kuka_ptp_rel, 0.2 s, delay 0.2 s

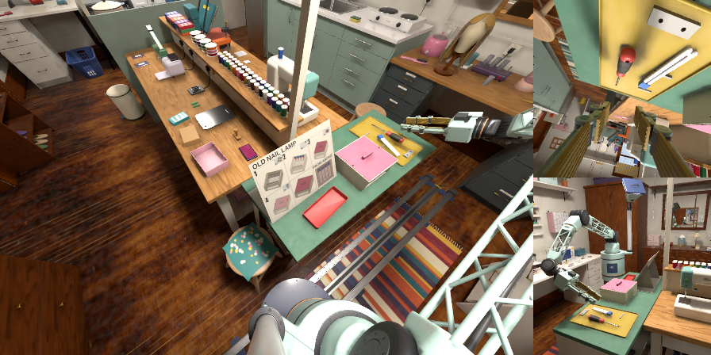R joints 18 67 67 69 70 42, 1066 -33 938, 30 83 -47, -96 26 -13, 52. Torso joints 149. Base. Camera 41 245 1565, 48 27 -84, 50 -87 0

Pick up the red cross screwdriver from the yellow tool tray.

PTP_REL {A1 0.31, A2 2.52, A3 -1.65, A4 2.38, A5 1.70, A6 1.16}
